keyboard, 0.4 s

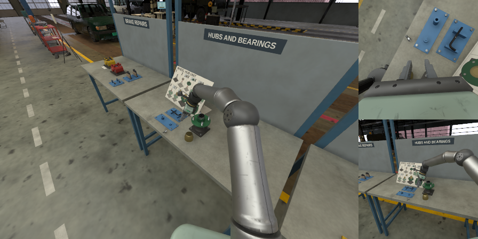R 21 570 665, -40 91 7, 21 1 98, 34. Camera 698, 0 66 75, 100 0 0

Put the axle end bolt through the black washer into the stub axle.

> a81 f49 s8 k1 q28 j6
